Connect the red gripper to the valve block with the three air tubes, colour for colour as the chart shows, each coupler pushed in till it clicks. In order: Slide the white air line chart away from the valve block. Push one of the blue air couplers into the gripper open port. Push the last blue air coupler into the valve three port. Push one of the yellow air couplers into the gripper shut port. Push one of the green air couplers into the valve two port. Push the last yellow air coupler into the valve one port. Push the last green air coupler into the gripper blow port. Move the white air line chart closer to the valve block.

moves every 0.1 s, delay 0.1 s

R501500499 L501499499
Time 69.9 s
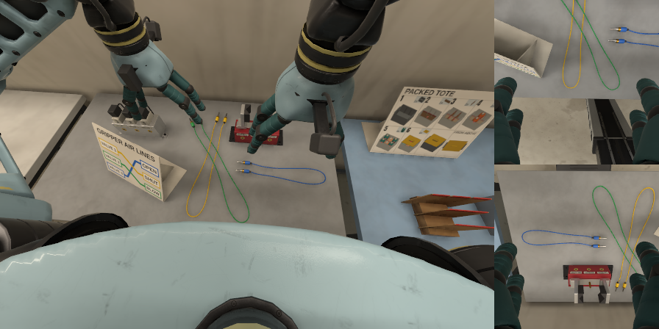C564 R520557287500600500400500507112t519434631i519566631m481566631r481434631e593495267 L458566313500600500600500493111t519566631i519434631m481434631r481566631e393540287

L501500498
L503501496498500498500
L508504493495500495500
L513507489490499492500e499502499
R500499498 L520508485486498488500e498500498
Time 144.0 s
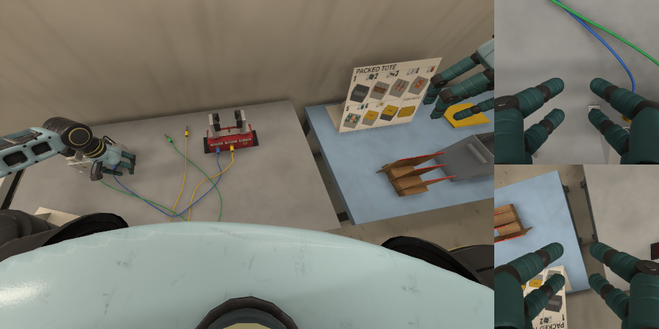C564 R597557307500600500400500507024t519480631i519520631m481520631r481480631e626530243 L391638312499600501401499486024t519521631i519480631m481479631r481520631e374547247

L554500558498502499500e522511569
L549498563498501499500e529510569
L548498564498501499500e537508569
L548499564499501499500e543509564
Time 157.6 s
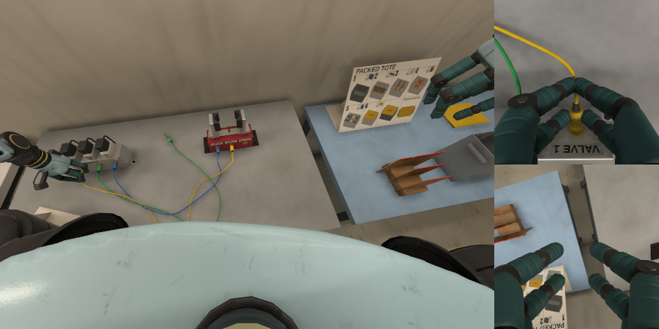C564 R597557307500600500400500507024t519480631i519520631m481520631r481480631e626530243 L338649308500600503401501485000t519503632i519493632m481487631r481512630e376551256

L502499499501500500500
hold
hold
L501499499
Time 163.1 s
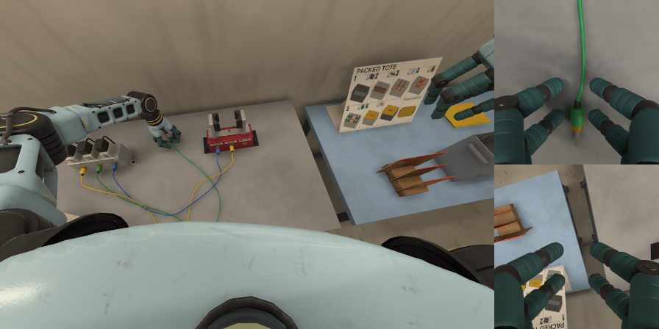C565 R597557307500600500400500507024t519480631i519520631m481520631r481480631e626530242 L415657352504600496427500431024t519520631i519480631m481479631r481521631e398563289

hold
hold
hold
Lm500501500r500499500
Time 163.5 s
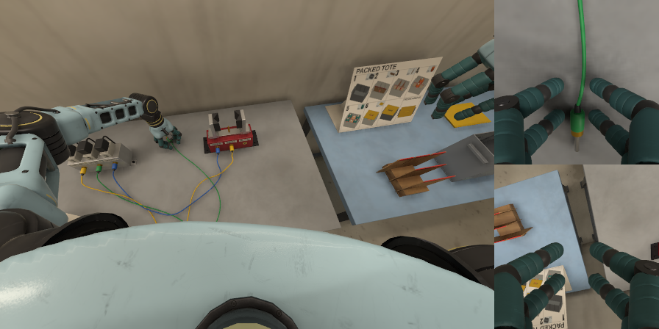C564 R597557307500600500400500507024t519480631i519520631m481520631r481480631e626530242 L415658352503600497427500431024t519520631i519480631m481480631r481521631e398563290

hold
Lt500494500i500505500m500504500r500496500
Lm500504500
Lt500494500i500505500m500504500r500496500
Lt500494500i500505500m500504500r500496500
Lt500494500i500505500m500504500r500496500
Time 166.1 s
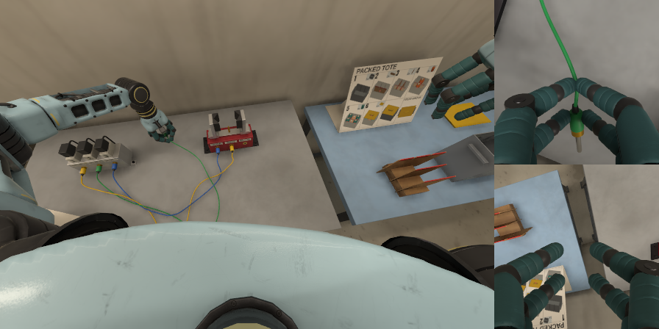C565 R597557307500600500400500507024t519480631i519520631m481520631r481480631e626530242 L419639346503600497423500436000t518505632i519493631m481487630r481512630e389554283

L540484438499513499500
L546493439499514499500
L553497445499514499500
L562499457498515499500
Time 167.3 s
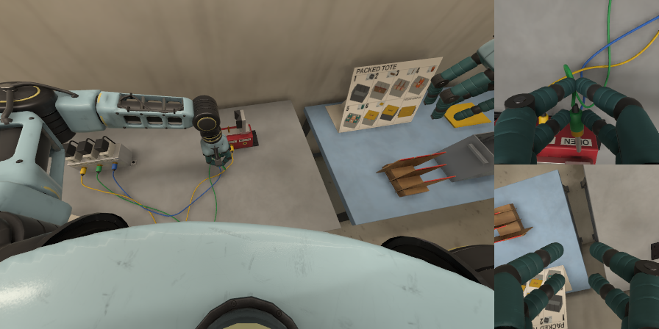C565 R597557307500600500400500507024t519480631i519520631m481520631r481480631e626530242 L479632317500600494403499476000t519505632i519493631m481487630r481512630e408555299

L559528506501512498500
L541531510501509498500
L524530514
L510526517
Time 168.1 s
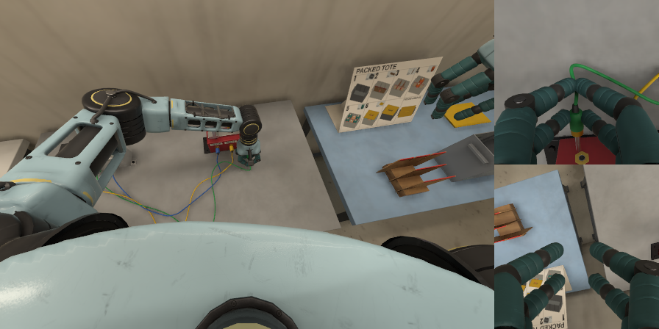C565 R596557307500600500400500507024t519480631i519520631m481520631r481480631e626530242 L502648325501600494400500492000t518505632i519493631m481487630r481512630e434565306

hold
hold
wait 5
L498500501
L497500503
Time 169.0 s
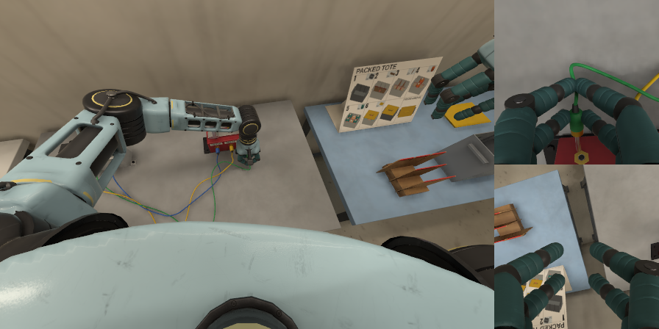C565 R597557307500600500400500507024t519480631i519520631m481520631r481480631e626530242 L502648325501600494400500492000t518505632i519493631m481487630r481512630e434565306

L497500505499499500500
L497499506
L497499506
L497499506
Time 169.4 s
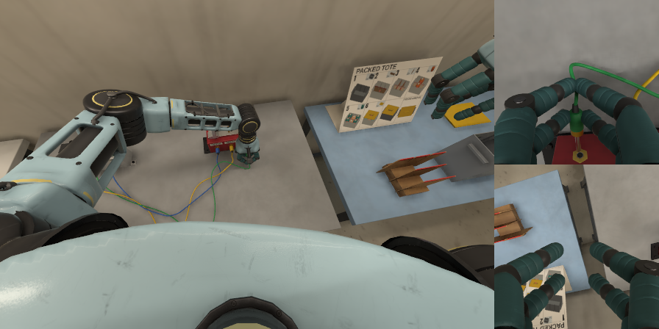C565 R597557307500600500400500507024t519480631i519520631m481520631r481480631e626530242 L501648327501600493400500491000t518505632i519493631m481487630r481512630e434565306

L497500506
L498500506502499501500
L498500506504499501500
L498500506506498501500
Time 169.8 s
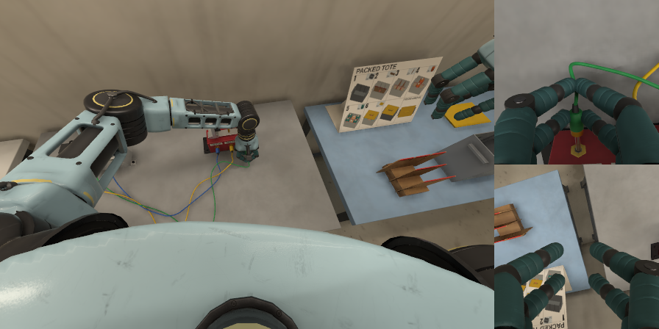C565 R597557307500600500400500507024t519480631i519520631m481520631r481480631e626530242 L500648329501600493400500490000t518505632i519493631m481487630r481512630e434565306

L498501506508498500500
L498501505509498500500
L498501506509498501500
L498500507508498501500
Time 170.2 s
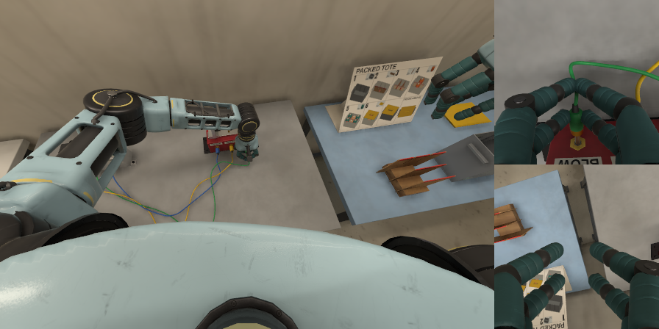C564 R597557307500600500400500507024t519480631i519520631m481520631r481480631e626530242 L500649332500600501401500488000t518505632i519493631m481487630r481512630e434565306

L498500508506498501500
L497500508
L496500510
L496500511
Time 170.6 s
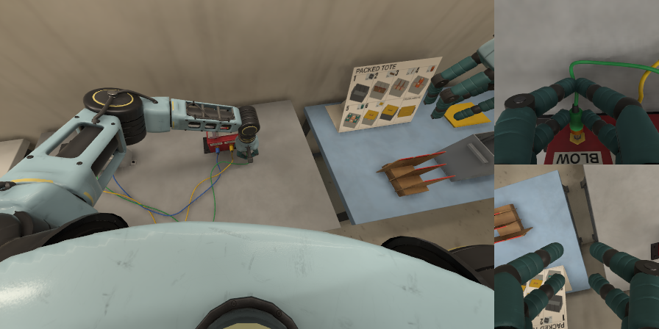C564 R596557307500600500400500507024t519480631i519520631m481520631r481480631e626530243 L500649334499600508401500487000t518505632i519493631m481487630r481512630e434564306

L496500513
L496500513
L496499513e502496501
L496500512
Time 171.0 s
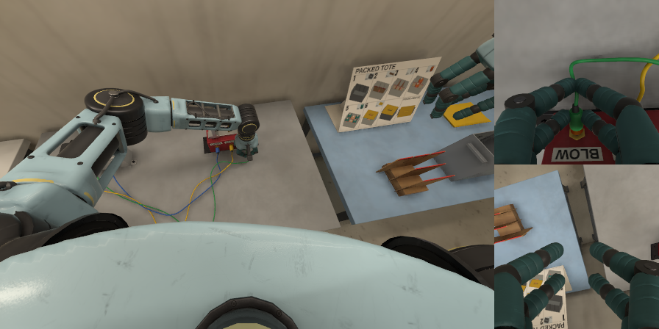C564 R596557307500600500400500507024t519480631i519520631m481520631r481480631e626530243 L500649336499600508401500487000t518505632i519493631m481487630r481512630e434565307

L496500512
L499500501500500500500
L498500500501500500500
hold
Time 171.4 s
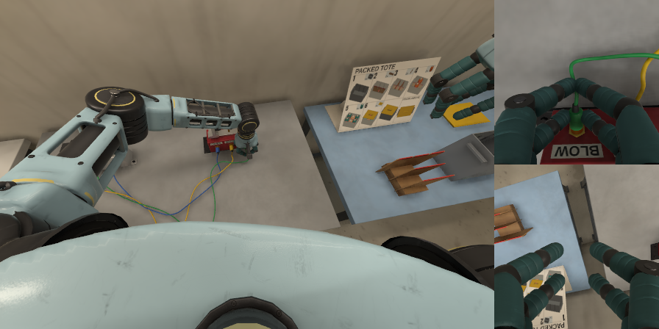C564 R596557308500600500400500507024t519480631i519520631m481520631r481480631e626530244 L499649338499600508401500487000t518505632i519493631m481487630r481512630e435564308

hold
hold
hold
L498500499501499500500
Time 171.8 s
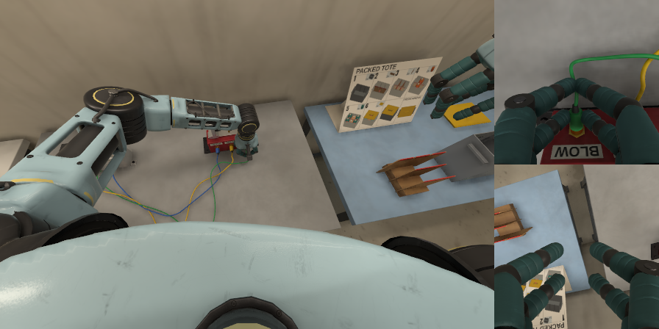C564 R597557307500600500400500507024t519480631i519520631m481520631r481480631e626530243 L500649336499600508401500487000t518505632i519493631m481487630r481512630e434564306

L499500497
L499500496
hold
hold
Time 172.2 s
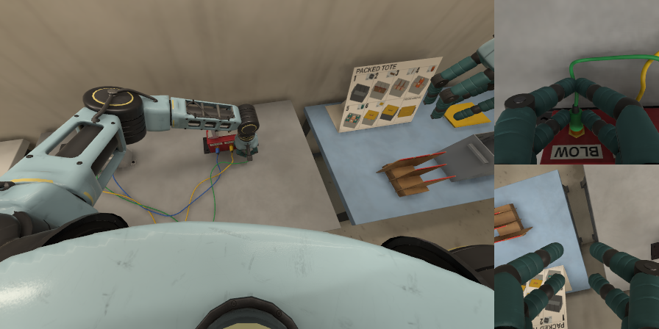C565 R596557307500600500400500507024t519480631i519520631m481520631r481480631e626530242 L500649335499600509401500486000t518505632i519493631m481487630r481512630e434564306

hold
L499498497t500473481i500538470m500537474r500464475
L499496496t500488491i500520486m500522488r500479489
L499491495t500508498i500497498m500501499r500500499
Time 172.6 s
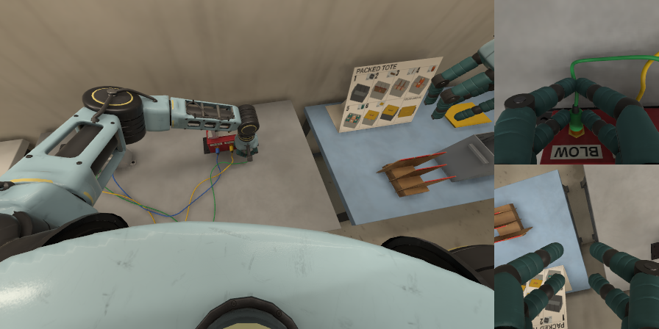C565 R597557307500600500400500507024t519480631i519520631m481520631r481480631e626530241 L500649335499600509401500486000t518505632i519493631m481487630r481512630e434564306

L499485493t500515500i500487500m500493501r500508501
L500475489t500516501i500485501m500493501r500510501
L498466488t500510501m500493501
L491456490499497501500t500503500i500495500m500497500r500504501
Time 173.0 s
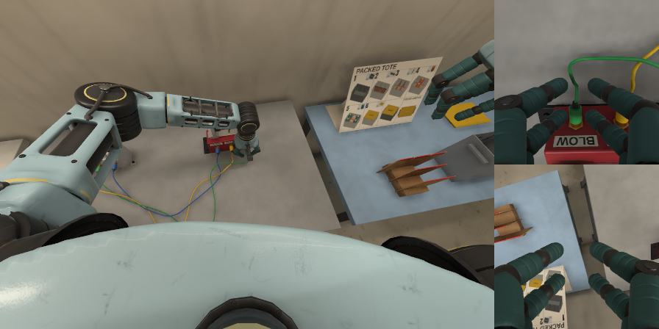C564 R597557307500600500400500507024t519480631i519520631m481520631r481480631e626530242 L500644333499600509401500486022t519520631i519482631m481481631r481519631e433562306

L482449493498494503500t500499500
L471442496498491505500i500501500e475469499
L460439496497489506500e470466496
L447444496496488506500e463469491
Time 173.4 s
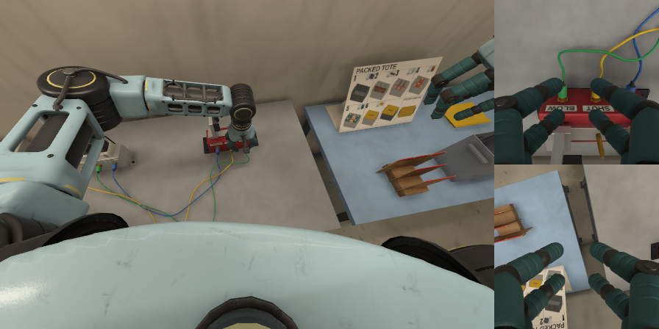C565 R597557307500600500400500507024t519480631i519520631m481520631r481480631e626530242 L494627331495600508402497480025t519521631i519479631m481480631r481521631e426554306

L437453496496487506500e455475485
L428465496496487506500e450482477
L422475496495487507500e451486473
L420481496495487507500
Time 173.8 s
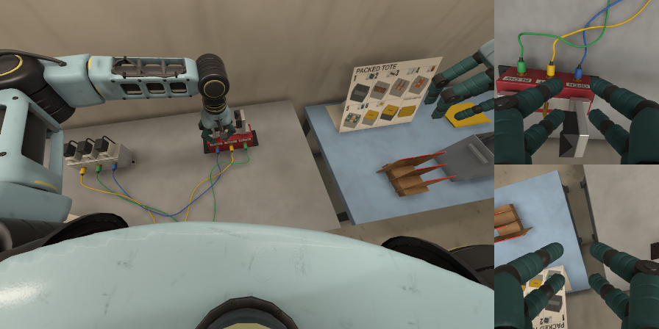C565 R597557307500600500400500507024t519480631i519520631m481520631r481480631e626530242 L473612330488599504406490466024t519520631i519479631m481480631r481521631e411545302

L419484495495487506500
L419485495495487506500
L420485495495488506500
L424486495496489506500
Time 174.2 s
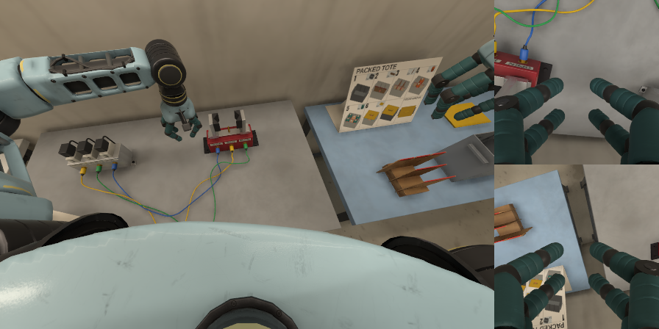C565 R597557307500600500400500507024t519480631i519520631m481520631r481480631e626530242 L447606329483598496413483453024t519520631i519480631m481480631r481521631e395542290

L431487496496490506500
L445490496497492505500
L461493497498494504500
L477495498499496502500
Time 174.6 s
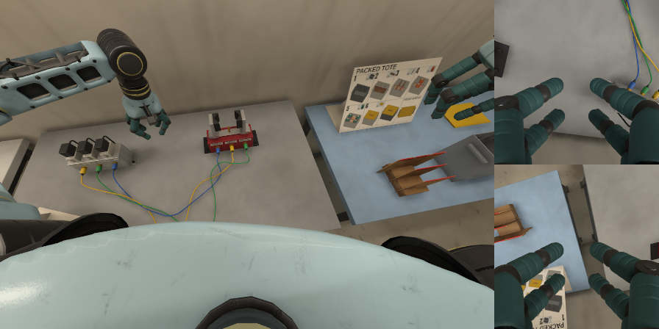C564 R597557307500600500400500507024t519480631i519520631m481520631r481480631e627530242 L425602328478597491420477445024t519520631i519480631m481480631r481521631e385542278

hold
hold
hold
hold
hold
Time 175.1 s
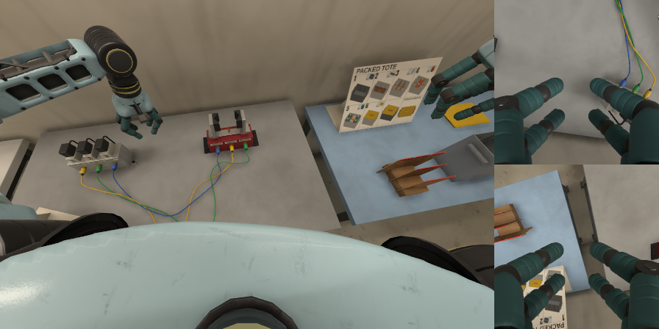C564 R597557307500600500400500507024t519480631i519520631m481520631r481480631e626530242 L421601327477597489421475443024t519520631i519480631m481480631r481521631e383542276

hold
hold
L501500498
Le501496501
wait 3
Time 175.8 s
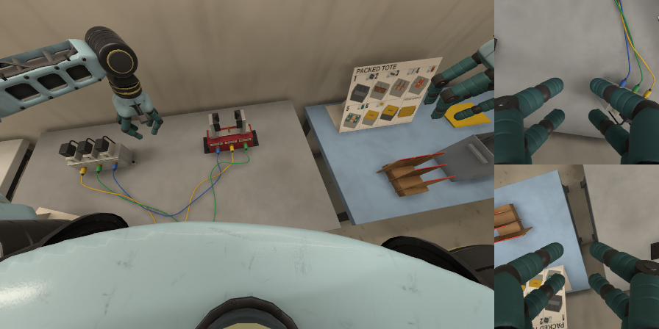C564 R597557307500600500400500507024t519480631i519520631m481520631r481480631e626530242 L421601327477597489421475443024t519520631i519480631m481480631r481521631e383542276

hold
B498499505
B494494518
B489488536
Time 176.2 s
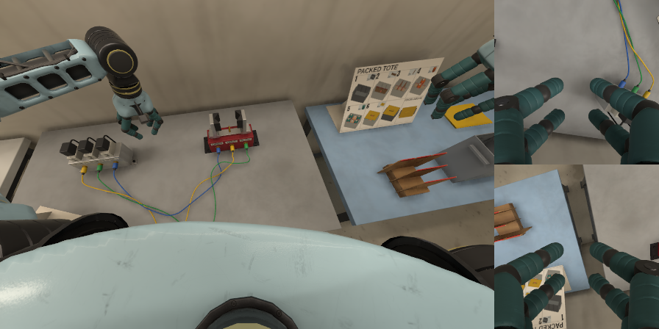C565 R597557307500600500400500507024t519480631i519520631m481520631r481480631e626530241 L421602327477597489421475444024t519520631i519480631m481480631r481521631e384541276

B485483551
B482481558
B482481558
B485484551
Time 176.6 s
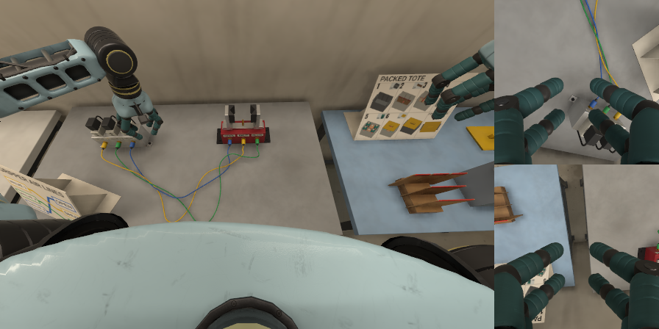C564 R597557307500600500400500507024t519480631i519520631m481520631r481480631e626530240 L421601327477597490421475443024t519520631i519480631m481480631r481521631e384541279

B489488538
L499501503 B494494519
hold
hold
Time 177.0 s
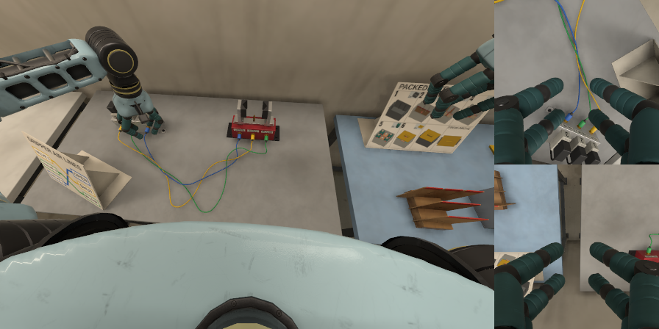C564 R597557307500600500400500507024t519480631i519520631m481520631r481480631e626530243 L421601328477597489421475443024t519520631i519480631m481480631r481521631e383542277

hold
hold
hold
hold
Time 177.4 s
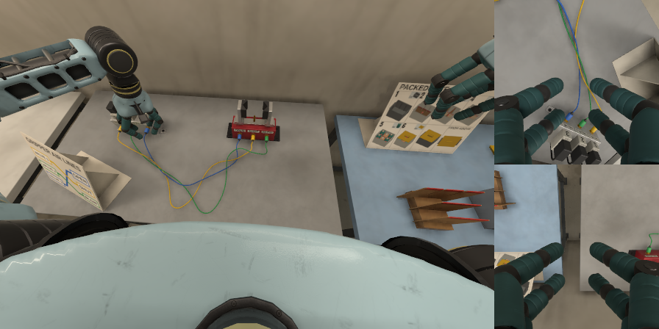C565 R597557307500600500400500507024t519480631i519520631m481520631r481480631e627530242 L421601327477597489421475443024t519520631i519480631m481480631r481521631e384541276

hold
hold
hold
hold
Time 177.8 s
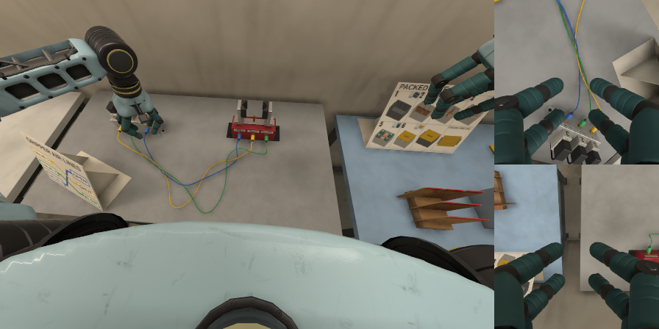C565 R597557307500600500400500507024t519480631i519520631m481520631r481480631e626530242 L421601327477597489421475443024t519520631i519480631m481480631r481521631e383541276

hold
L491499498499498500500t500508500i500492500m500492500r500507500
L480498498498496501500
L462498498497493502500
L447497498496491503500
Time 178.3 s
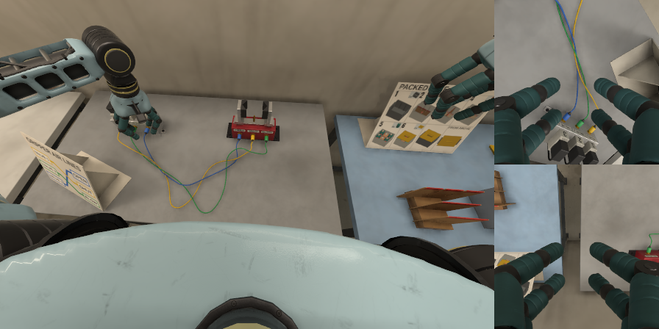C564 R597557307500600500400500507024t519480631i519520631m481520631r481480631e626530242 L419601327477597488422475442035t519526631i519475631m481475631r481525631e383542275

L434496497495488504500i500499500
L426496497494487504500
L422495497493486505500
L420495497493486505500
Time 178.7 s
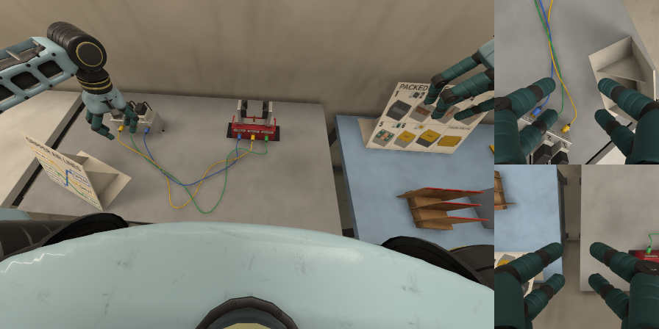C564 R597557307500600500400500507024t519480631i519520631m481520631r481480631e627530242 L399600327476595480431469435040t519528631i519472631m481472631r481528631e380543269

L420495496493485505500
L420496496494485505500e503498505
L420496496494486506500e506496512
L421496495494486506500
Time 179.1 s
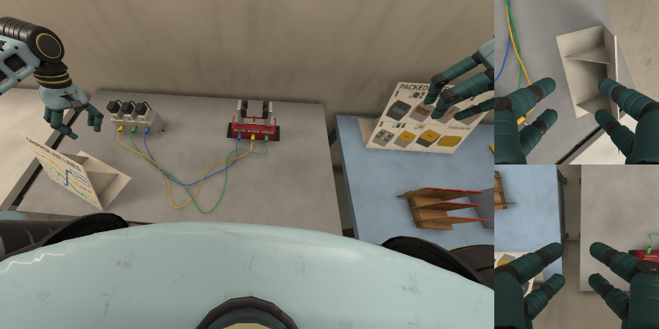C564 R597557307500600500400500507024t519480631i519520631m481520631r481480631e627530242 L373599326477592468444461427040t519528631i519472631m481472631r481528631e379543267

L430502492494488506500
L443510489496491505500
L462517488497495504500
L478518488
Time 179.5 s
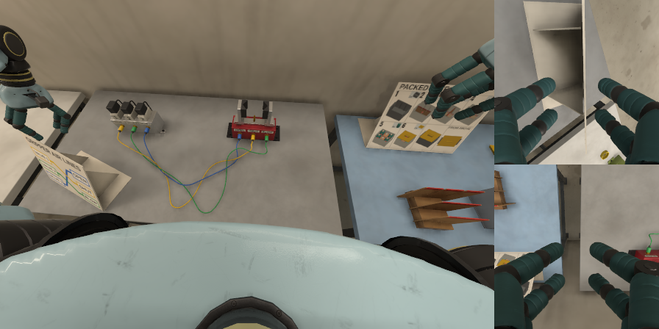C565 R597557307500600500400500507024t519480631i519520631m481520631r481480631e627530242 L349599324479588458457453423040t519528631i519472631m481472631r481528631e382543273

L490513492
L496507495501500501500
hold
hold
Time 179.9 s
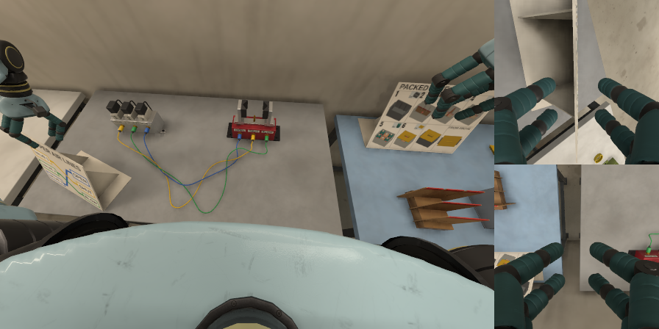C564 R597556307500600500400500507024t519480631i519520631m481520631r481480631e627530242 L343604321478587457460451423040t519528631i519472631m481472631r481528631e383545274

hold
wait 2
L501499498
L502499499
hold
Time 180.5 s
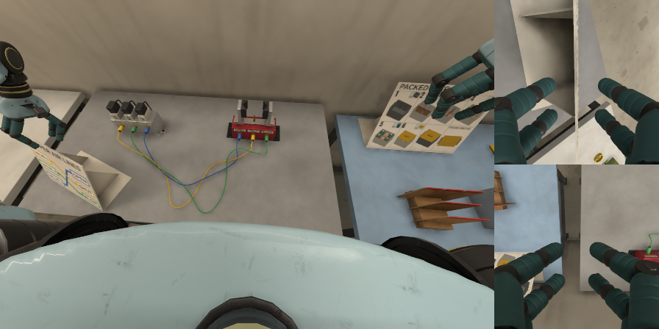C564 R597557307500600500400500507024t519480631i519520631m481520631r481480631e627530242 L343605321478588457460452422040t519528631i519472631m481472631r481528631e382545273

hold
hold
hold
L499505495
L497512491
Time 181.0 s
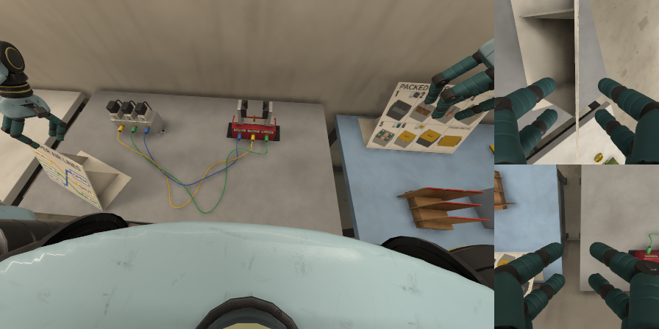C564 R597557307500600500400500507024t519480631i519520631m481520631r481480631e627530242 L343605321478588457460452422040t519528631i519472631m481472631r481528631e382545273

L495520487
L493525486
L494524487
L495520488
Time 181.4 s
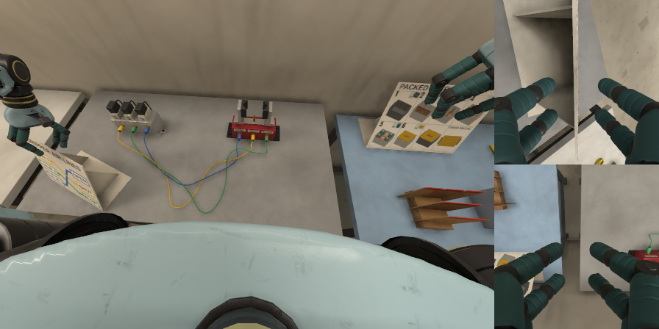C564 R597556307500600500400500507024t519480631i519520631m481520631r481480631e627530242 L342612317478587457460452422040t519528631i519472631m481472631r481528631e381546272

L497512492500500500500
hold
L500502498
hold
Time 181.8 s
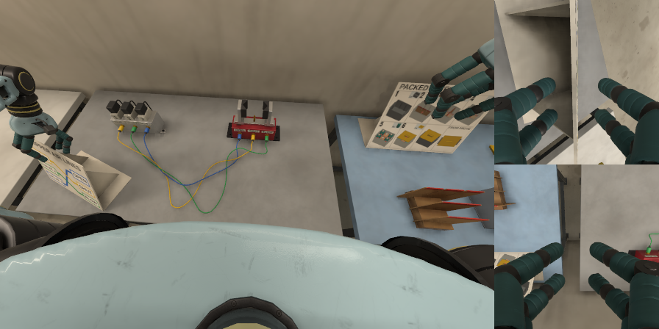C564 R597556307500600500400500507024t519480631i519520631m481520631r481480631e627530242 L340616315478587457460451422040t519528631i519472631m481472631r481528631e381548270

hold
hold
Lt500495500i500505500m500505500r500494500
hold
Lt500495500i500505500m500505500r500494500
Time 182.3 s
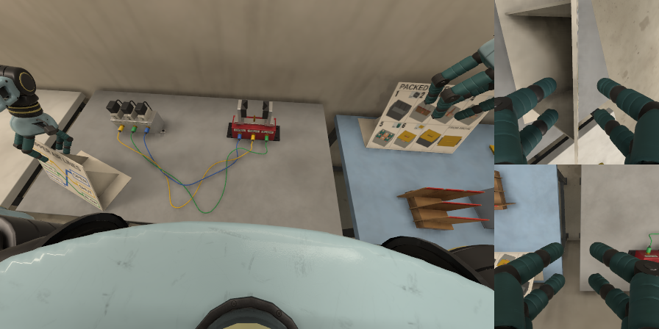C564 R597557307500600500400500507024t519480631i519520631m481520631r481480631e627530242 L340616315478587457460451422036t519526631i519474631m481474631r481525631e381548270

Lt500495500i500505500m500505500r500494500
Lt500495500i500505500m500505500r500494500
Lt500495500i500505500m500505500r500494500
Lt500495500i500505500m500505500r500494500
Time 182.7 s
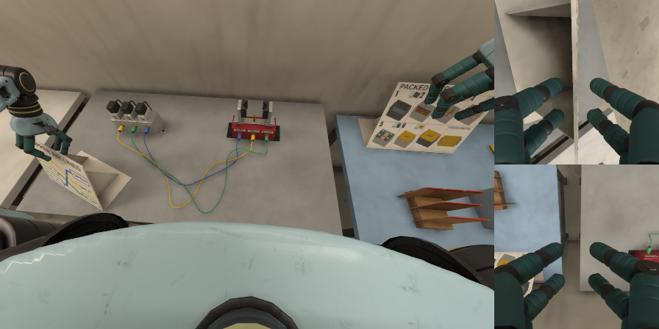C564 R597557307500600500400500507024t519480631i519520631m481520631r481480631e627530242 L340616315478587457460451422023t519520631i519480631m481480631r481518631e381548270

Lt500495500i500505500m500505500r500494500
Lt500495500i500505500m500505500r500494500
Lt500495500i500505500m500505500r500494500
Lt500495500i500505500m500505500r500494500
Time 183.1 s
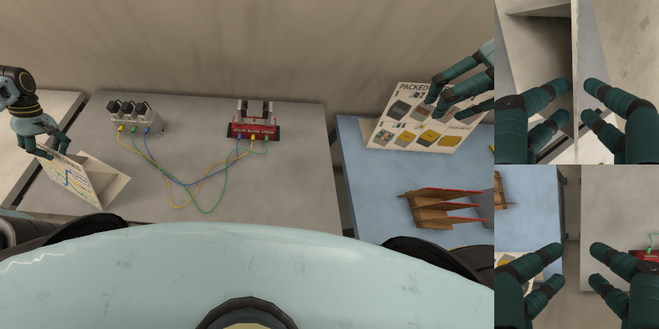C564 R597557307500600500400500507024t519480631i519520631m481520631r481480631e627530242 L340616315478587457460451422012t519513631i519485631m481485631r481511631e381548270

Lt500495500i500505500m500505500r500494500
Lt500495500i500505500m500505500r500495500
Lt500495500i500505500m500505500r500499499
Lt500496500i500500499m500502500r500500499
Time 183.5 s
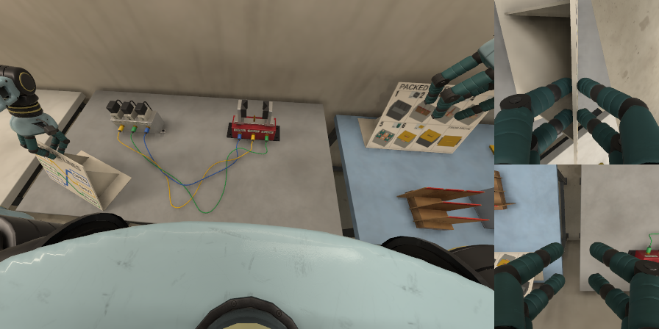C564 R597557307500600500400500507024t519480631i519520631m481520631r481480631e627530242 L340616315478587457460451422001t519507631i519490631m481490631r481507632e381548270

Lt500490494i500517491m500516492r500481490
L500500498t500480487i500532479m500531480r500465477
Lt500473480i500541467m500540467r500458465
Lt500475482r500460466
L501500498
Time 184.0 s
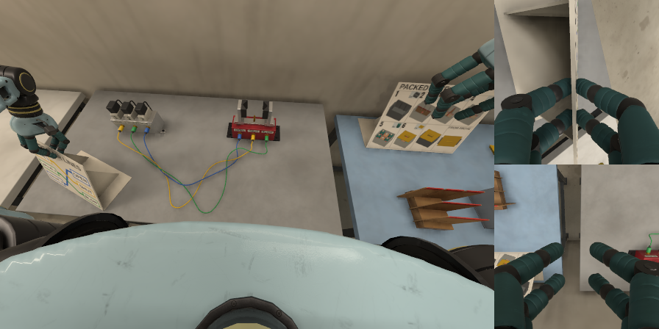C564 R597556307500600500400500507024t519480631i519520631m481520631r481480631e627530242 L340616315478587457460452422000t519504629i519492630m481492631r481505631e381548270

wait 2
L500497498
L500492498
L500486499
L501481499
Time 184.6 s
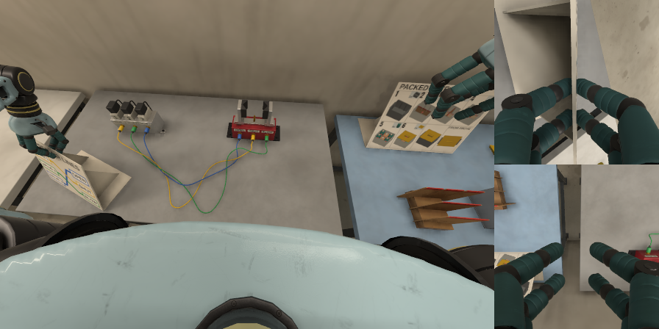C565 R597556307500600500400500507024t519480631i519520631m481520631r481480631e627530242 L340615315478587457460452422000t519504629i519492630m481492631r481505631e381548270

L501479499
L502478499
L506480499499499500500
L512484501
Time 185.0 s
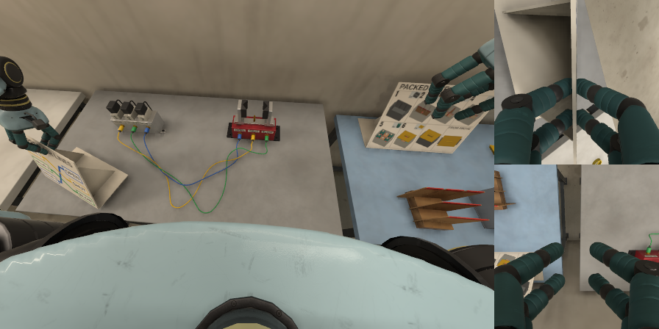C564 R597556307500600500400500507024t519480631i519520631m481520631r481480631e627530242 L341609315478588457460452422000t519504629i519492630m481492631r481505631e380546268

L522489502500497501500
L533493504500496501500
L542496505500495500500
L548498506500495500500e501497504
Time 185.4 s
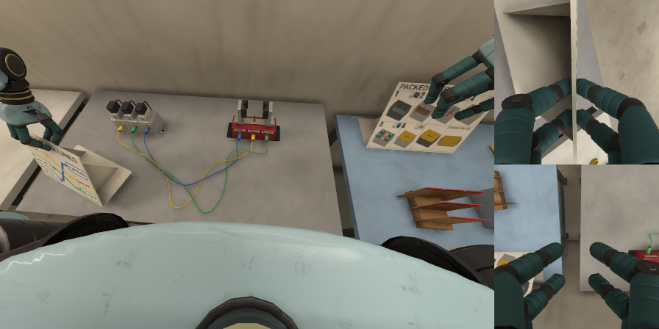C564 R597556307500600500400500507024t519480631i519520631m481520631r481480631e627530242 L348605316478587456463451421000t519504629i519492630m481492631r481504631e379545267

L551499507500494499500e502497506
L552499507500494499500t500476483m500539466e503498509
L552499507499494499500e504499511
L552499507499494499500e505500512
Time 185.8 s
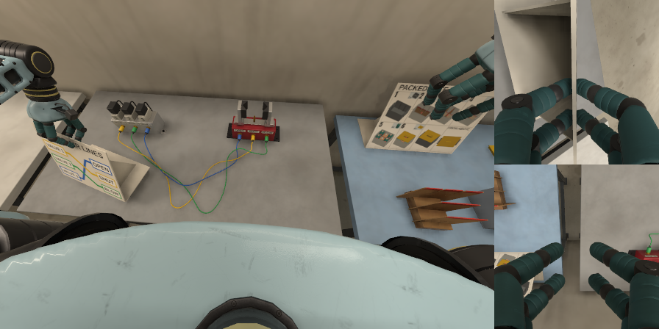C564 R597557307500600500400500507024t519480631i519520631m481520631r481480631e627530242 L364606319481588455468452419000t519504629i519492630m481492630r481504631e379545268

L552499507500494499500e506499514
L551499507500494499500e506500515
L546500506500495499500e507500515
L538501505500496500500e506500514
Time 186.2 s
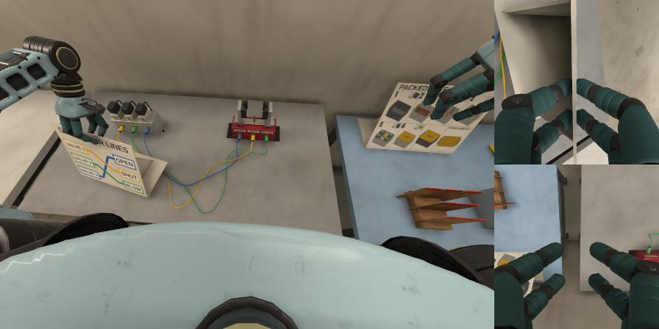C565 R597557307500600500400500507024t519480631i519520631m481520631r481480631e627530242 L381606322484587454473452417000t519504629i519492630m481492630r481505631e381545271

L527504503500497500500e505501511
L517508501e504502509
L509511500e503502506
L504512500
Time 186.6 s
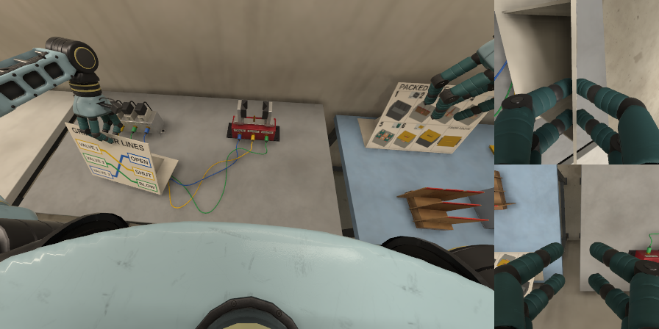C565 R597557307500600500400500507024t519480631i519520631m481520631r481480631e626530242 L390607323485587454476451416000t519504629i519492630m481492630r481505631e383545274

L501513499
L500513499
L500513499
L501512499
